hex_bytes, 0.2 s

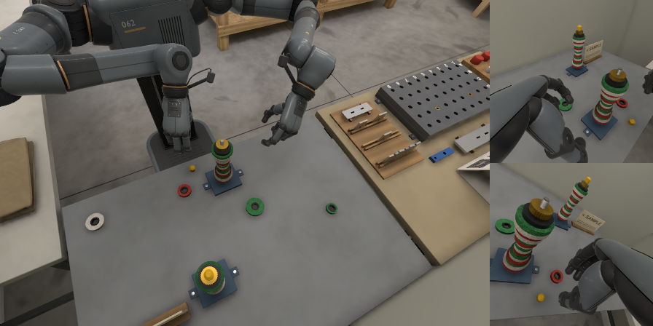R -135 592 405, 0 100 0, -3 0 -100, 30, tips 17 24 123, 26 70 125, 6 70 124, -13 40 66. L 93 563 427, -57 82 4, -5 -9 99, 39, tips 17 -8 116, 27 -84 117, 6 -43 75, -13 -40 66. Camera 1555, 5 87 49, 100 -6 0

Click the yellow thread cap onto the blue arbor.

8057FEA608037FC8F7AFA800800800800800800800800800800800800800800800800800800999800800800800800800800800800800800800
